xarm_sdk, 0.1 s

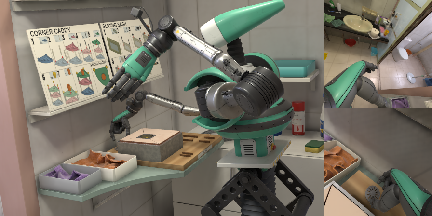R 655 -138 922, -5 20 -98, 98 18 -2, 31, tips 15 15 124, 15 78 125, 6 44 74, -10 41 66, -21 39 60. L 263 405 1287, 81 -13 -57, 12 -92 38, 96, tips 15 12 123, 21 -106 124, 4 -106 125, -13 -107 122, -28 -104 102. Base. Camera -465 1421 1472, 48 -85 -22, -87 -48 -7
right.set_servo_cartesian([655.0, -137.6, 922.1, -178.9, -11.9, 99.9])
right.set_gripper_position(274)
right.move_thumb(15.1, 15.0, 124.4)
right.move_index(15.1, 78.3, 125.1)
right.move_middle(6.4, 43.7, 74.4)
right.move_ring(-9.9, 40.6, 65.7)
right.move_little(-21.2, 38.9, 59.8)
left.set_servo_cartesian([262.7, 405.1, 1286.7, 146.3, -46.8, 33.2])
left.set_gripper_position(850)
left.move_thumb(15.0, 12.0, 123.1)
left.move_index(21.1, -105.6, 124.2)
left.move_middle(4.0, -106.2, 125.3)
left.move_ring(-12.6, -106.9, 121.5)
left.move_little(-28.2, -104.4, 102.2)
base.move(0.0, 0.0, 0.0)

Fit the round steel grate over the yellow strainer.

right.set_servo_cartesian([655.1, -137.9, 917.5, -178.8, -11.9, 99.9])
right.set_gripper_position(275)
right.move_thumb(15.4, 14.9, 124.2)
right.move_index(15.5, 78.3, 125.1)
right.move_middle(6.4, 43.7, 74.5)
right.move_little(-21.0, 38.8, 59.9)
left.set_servo_cartesian([262.5, 405.3, 1286.7, 146.3, -46.9, 33.2])
base.move(-0.1, 0.1, 0.0)
